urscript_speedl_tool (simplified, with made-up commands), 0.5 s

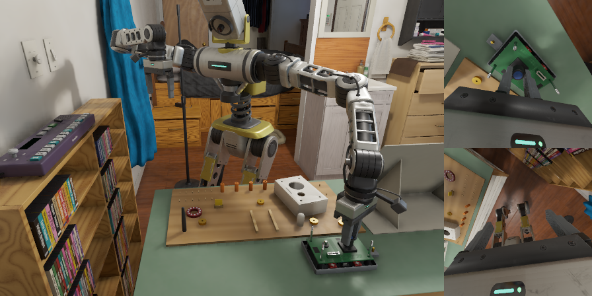R -235 242 1084, 0 100 0, -78 0 63, 110. L 323 503 582, 0 100 0, -80 0 -61, 23. Base. Camera 569, 0 40 92, 100 0 0

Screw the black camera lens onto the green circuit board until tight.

right: speedl(in_tool([0.000, 0.000, 0.000, 0.00, 0.00, 0.00]), a=5)
right: rq_move(0)
left: speedl(in_tool([0.000, 0.001, 0.000, 0.00, -0.01, 2.09]), a=5)
left: rq_move(219)
set_base([0.000, 0.000, 0.000])
